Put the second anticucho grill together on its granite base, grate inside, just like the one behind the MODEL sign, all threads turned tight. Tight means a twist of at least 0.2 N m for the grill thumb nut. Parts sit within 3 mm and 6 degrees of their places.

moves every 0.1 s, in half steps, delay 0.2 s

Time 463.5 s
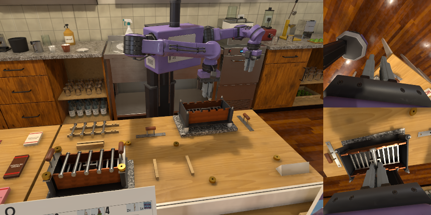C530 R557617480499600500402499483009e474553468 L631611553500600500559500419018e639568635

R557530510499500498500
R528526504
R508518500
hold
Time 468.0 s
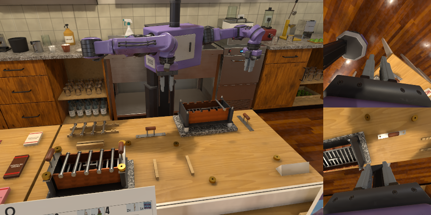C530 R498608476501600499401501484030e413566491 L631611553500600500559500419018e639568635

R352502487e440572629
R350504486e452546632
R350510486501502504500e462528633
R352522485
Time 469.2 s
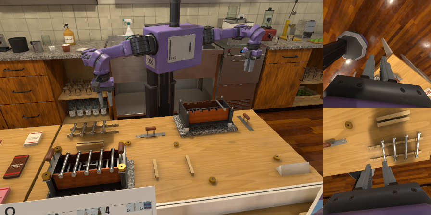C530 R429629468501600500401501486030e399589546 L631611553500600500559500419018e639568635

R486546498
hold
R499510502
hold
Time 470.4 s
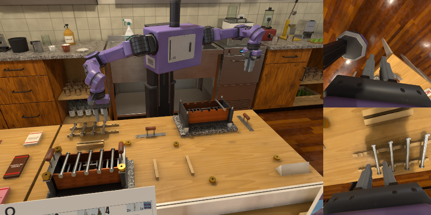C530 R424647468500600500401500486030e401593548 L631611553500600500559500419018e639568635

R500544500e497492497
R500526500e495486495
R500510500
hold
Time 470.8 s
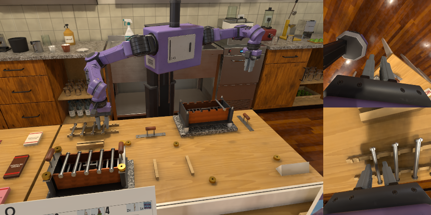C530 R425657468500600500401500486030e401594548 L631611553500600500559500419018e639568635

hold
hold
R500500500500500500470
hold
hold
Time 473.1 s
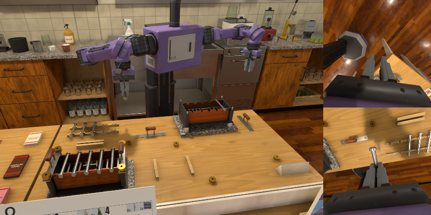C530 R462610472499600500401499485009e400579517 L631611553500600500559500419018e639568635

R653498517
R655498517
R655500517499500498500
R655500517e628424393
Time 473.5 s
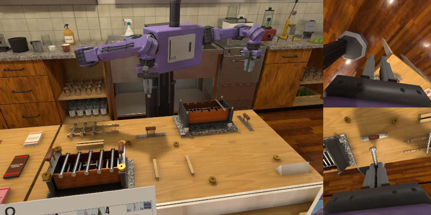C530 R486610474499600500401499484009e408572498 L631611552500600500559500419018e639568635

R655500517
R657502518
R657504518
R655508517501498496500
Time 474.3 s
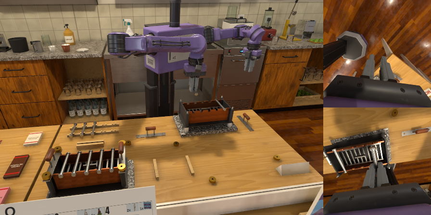C530 R544611480499600500402499483009e465551468 L631611553500600500559500419018e639568635

R587556510
R551550504
R525538501
R508520500
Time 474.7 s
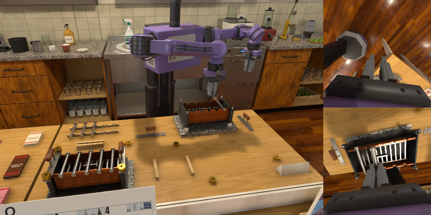C530 R563620482499600500402499483009e482555468 L631611553500600500559500419018e639568635

hold
R500502500
hold
hold
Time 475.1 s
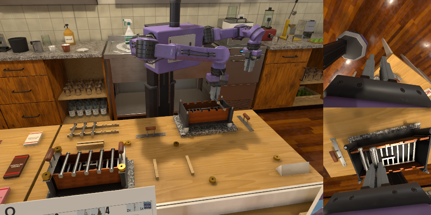C530 R565623483500600500402500483009e483557468 L631611552500600500559500419018e639568635

R500506500
R500514500
R500526500
R500532500
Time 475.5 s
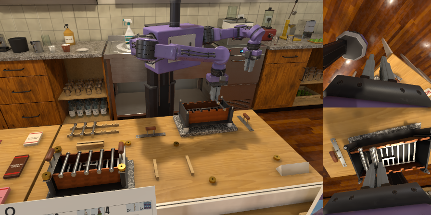C530 R565624483500600500402500483009e483557468 L631611553500600500559500419018e639568635

R500534500
R500530500
R500522500
R499518502
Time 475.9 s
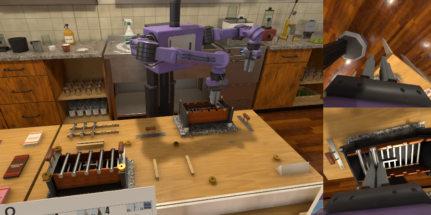C530 R565630482500600500402500483009e484560468 L631611553500600500559500419018e639568635

R500516500
R500516500
R500514500498498499500
R500514500
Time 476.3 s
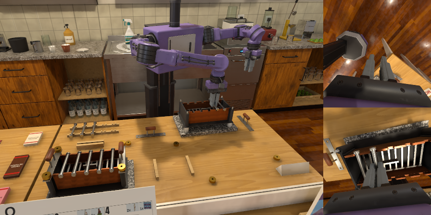C530 R565633483500600501402500483009e484562468 L631611553500600500559500419018e639568635

hold
R498510499
hold
hold
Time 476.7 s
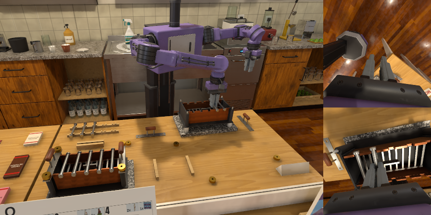C530 R565634483500600500402500482009e485562468 L631611553500600500559500419018e639568635

R498502499
R498498499
R498490501
R499482502
R499480504
R499486504
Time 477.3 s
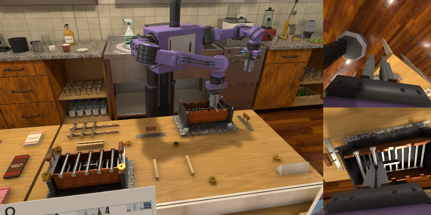C530 R565633483500600499402500482009e484561468 L631611553500600500559500419018e639568635

hold
hold
R500502500
R500504500
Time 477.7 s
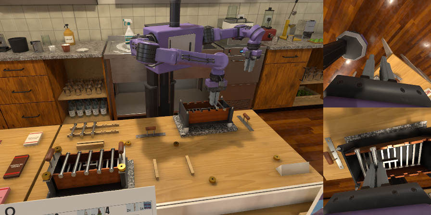C530 R565631483500600499402500482009e484560468 L631611553500600500559500419018e639568635

R500510500e502516499
R500516500e502518499
R500518500e501518498
R499522502e502514499
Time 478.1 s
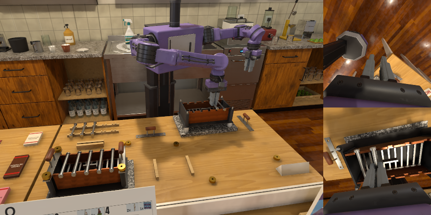C530 R565632483500600499402500482009e484562468 L631611553500600500559500419018e639568635

R499524502504500501500e500510500
R498522499e498508499
hold
hold
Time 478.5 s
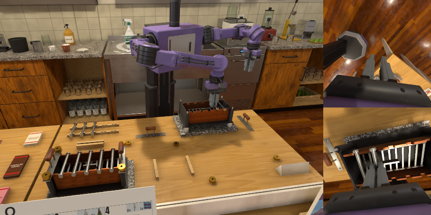C530 R565634483500600498402500482009e484563468 L631611553500600500559500419018e639569635

hold
hold
R498514499504500501510
hold
R500506500502500501500
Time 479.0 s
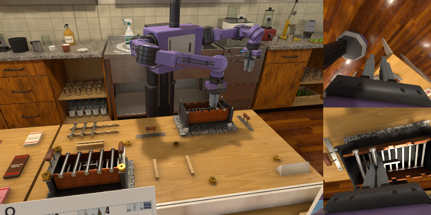C530 R565634483501600498402500482014e484563467 L631611553500600500559500419018e639568635

hold
R499490502
R498478501
R482464497500500500511
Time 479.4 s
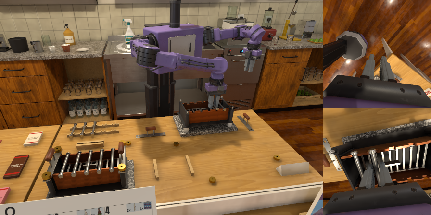C530 R565636483500600500402500482019e484564467 L631611552500600500559500420018e639568635

R458454494
R425458487
R390472477
R369486465
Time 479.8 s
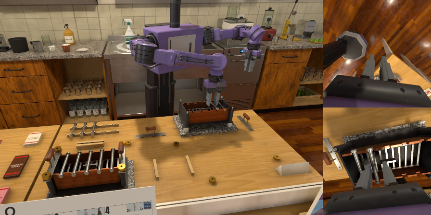C530 R561629483500600499402500482030e477560467 L631611552500600500559500419018e639568635

R359496454502502501500
R360500445
R361500440
R362500438
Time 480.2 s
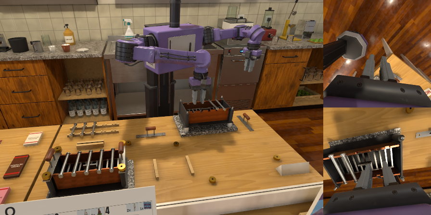C530 R538627476501600500402501483030e452559468 L631611553500600500559500419018e639568635

R361500440
R358502445499502502500
R355502453
R353502462
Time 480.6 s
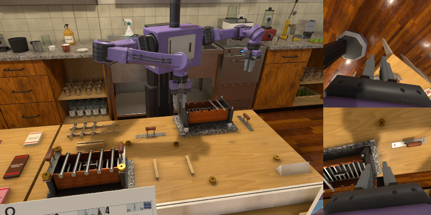C530 R514626465501600500401501483030e428562479 L631611553500600500559500419018e639568635

R351500476
R351500489e412558612
R349502503
R349502513501502504500
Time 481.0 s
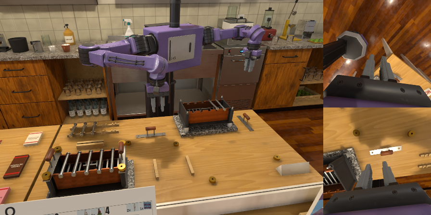C530 R488626459502600500401502484030e409573497 L631611552500600500559500419018e639568635

R346502521
R349502526
R349504528
R347508525
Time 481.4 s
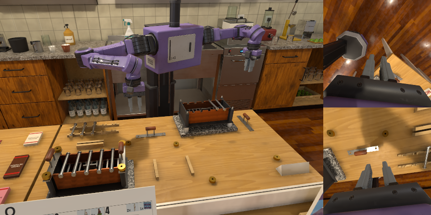C530 R462627461501600500401501484030e399581521 L631611553500600500559500419018e639568635

R346514521
R351524514501502502500
R357536507
R375550500
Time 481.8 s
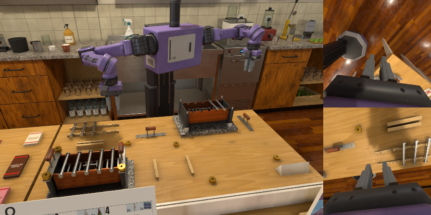C530 R439628465501600499401501484030e397582538 L631611553500600500559500419018e639568635

R401562497
R433560495
R464546496
R484528498
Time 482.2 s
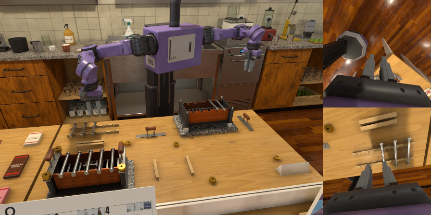C530 R416636465501600500401501485030e398582547 L631611553500600500559500419018e639568635

R496514501
hold
hold
hold
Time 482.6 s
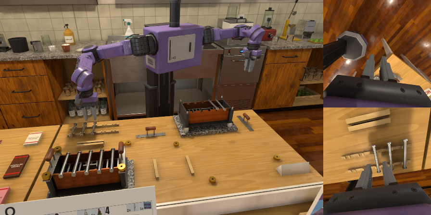C530 R412642465500600500401500485030e398584548 L631611553500600500559500419018e639568635

R502512501
R502526501
R503546503
R503562503
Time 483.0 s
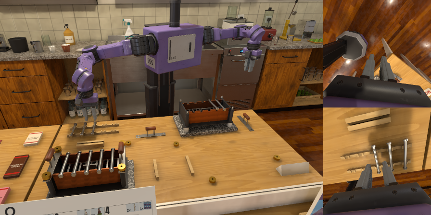C530 R412644465500600500401500485030e398584548 L631611553500600500559500419018e639568635

R503566503
R501560502
R500542500
R500526500
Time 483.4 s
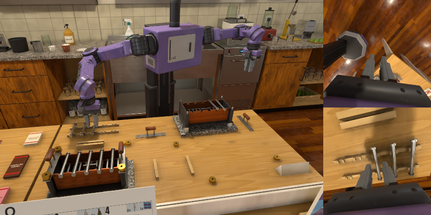C530 R412654466500600500401500485030e399587548 L631611553500600500559500419018e639568635

R500512500
hold
hold
hold
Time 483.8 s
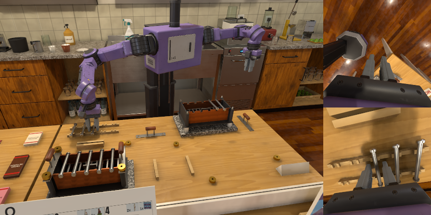C530 R412658465500600500401500485030e399589547 L631611553500600500559500419018e639568635

R500500500500500500470
hold
hold
hold
hold
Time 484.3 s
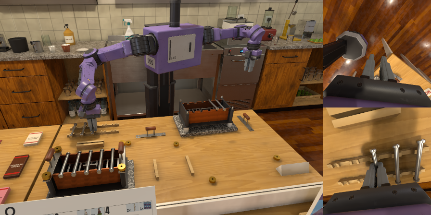C530 R412658465500600500401500485009e399589547 L631611553500600500559500419018e639568635

hold
R504486501
R512472501
R536450504
R562436507
R595428510
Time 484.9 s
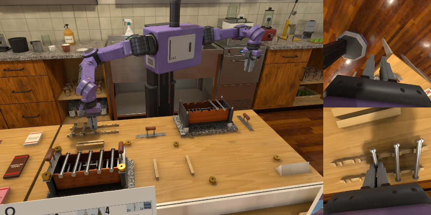C530 R415654466500600500401500485009e399588548 L631611552500600500559500419018e639568635

R617428513
R632432513
R635434514500498500500
R637434514
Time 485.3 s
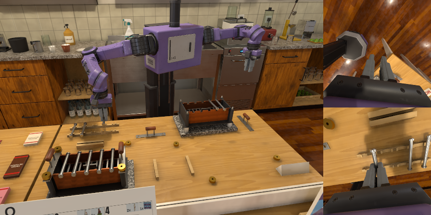C530 R433642468499600500401499485009e398585544 L631611553500600500559500419018e639568635

R637434514501498498500
R637434514
R639436515
R641442515
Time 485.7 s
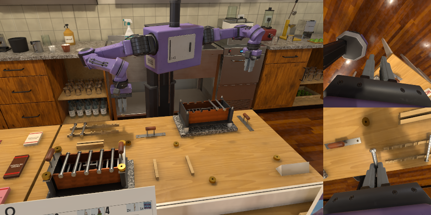C530 R458630470499600499401499485009e398584529 L631611553500600500559500419018e639568635

R643450516
R644458514
R646466514501498498500
R648474515
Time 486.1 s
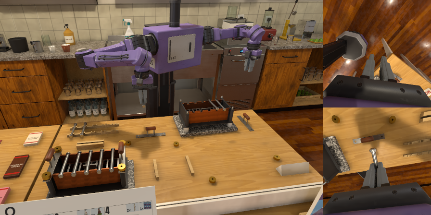C530 R479622473499600500401499484009e403579510 L631611552500600500559500419018e639568635

R651482516e621400381
R653490517e638416396
R655496517e646434413
R655500517e651454429
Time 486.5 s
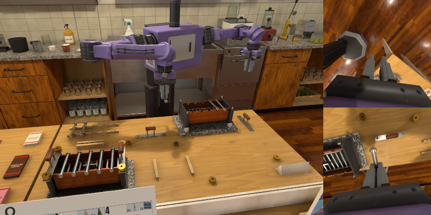C530 R509617476498600500401498484009e426559481 L631611553500600500559500419018e639568635

R653500517499498498500e655468444
R653502517
R647506517
R627518515
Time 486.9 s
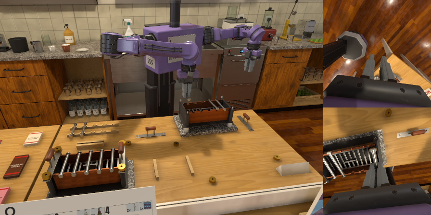C530 R535617478498600500402498483009e454551470 L631611552500600500559500419018e639568635

R597528511501500496500
R561530505
R529526500
R511518499
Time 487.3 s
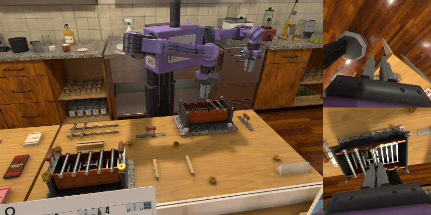C530 R553621481499600500402499483009e470552468 L631611553500600500559500419018e639568635

hold
hold
hold
R500506500
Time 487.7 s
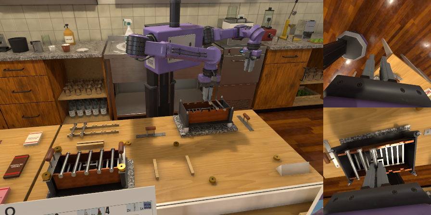C530 R555624481500600500402500483009e474554467 L631611553500600500559500419018e639568635

R500514500
R500524500
R499532502
R499534502
R499530502
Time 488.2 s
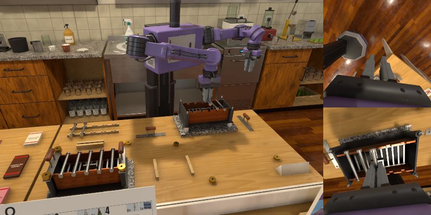C530 R556626481500600500402500483009e474555467 L631611553500600500559500419018e639568635

R500524500
R498518499
R500516500
R500514500
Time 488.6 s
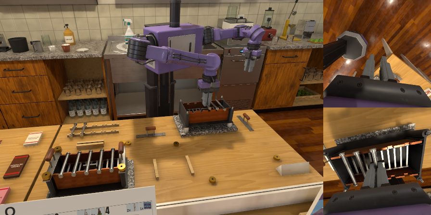C530 R556631481500600500402500483009e475557467 L631611553500600500559500419018e639568635

R499512502
R500508500
hold
hold
